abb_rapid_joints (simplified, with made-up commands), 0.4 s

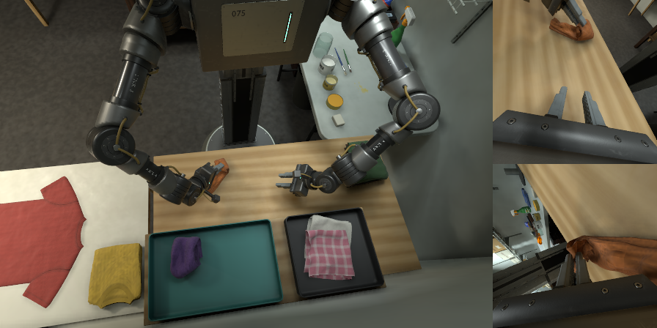R joints 70 31 -128 84 -29 45 -77, 339 -159 851, -59 61 -53, 37 -38 -85, 6. L joints 77 23 -123 86 -25 26 -141, 440 67 883, -33 -61 -72, -88 47 0, 30. Torso joints 863. Base. Camera 734 -165 1831, -37 11 -92, 16 99 5
T_ROB_R: MoveAbsJ [70.1,30.8,-128.1,83.7,-29.0,44.7,-77.0], v10, fine, tool0;
T_ROB_R: g_MoveTo 6.1;
T_ROB_L: MoveAbsJ [76.6,23.5,-122.7,85.7,-25.3,26.5,-141.3], v10, fine, tool0;
T_ROB_L: g_MoveTo 30.4;
Set_torso [863.3];
Set_base [0.0,0.0,0.0];

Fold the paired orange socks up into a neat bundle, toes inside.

T_ROB_R: MoveAbsJ [69.9,30.2,-127.6,80.0,-32.0,46.9,-80.4], v40, fine, tool0;
T_ROB_R: g_MoveTo 6.2;
T_ROB_L: MoveAbsJ [76.5,23.4,-122.7,85.5,-25.3,26.5,-141.4], v10, fine, tool0;
Set_torso [864.3];
Set_base [0.2,0.0,0.0];
